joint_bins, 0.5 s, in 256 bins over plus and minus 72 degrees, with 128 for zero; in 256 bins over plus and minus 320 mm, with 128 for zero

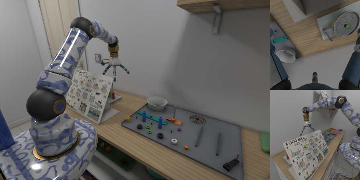R joints -17 39 5 68 -4 72 -17, 597 183 221, 4 0 -100, 78 62 3, 142, tips 0 -108 129, 95 55 129, -95 55 129. Torso joints 579. Base. Camera -95 -467 504, 76 52 -38, 57 -82 0

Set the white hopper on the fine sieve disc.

131 129 128 128 128 127 125 255 128 132 131 123 125 131 133 125 132 128 128 128 128
